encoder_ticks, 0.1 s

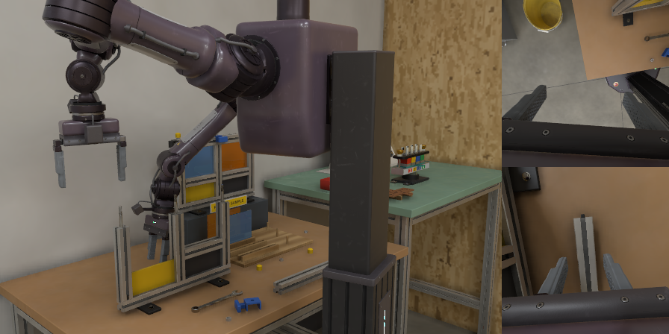R joints 75 14 -127 60 -37 10 -110, 538 -89 783, 5 20 -98, 97 -26 -1, 50. L joints 147 69 -140 129 -82 17 -67, 363 306 1115, -1 0 -100, -50 -87 0, 110. Torso joints 837. Base. Camera -467 1083 1344, 49 -85 -19, -86 -50 -1
2904,2212,605,2735,1632,2164,792,50,3716,2830,454,3521,1113,2236,1289,110,837,0,0,2048

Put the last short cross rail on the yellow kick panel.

2895,2204,603,2718,1637,2167,791,50,3716,2829,453,3520,1113,2236,1288,110,837,0,0,2048
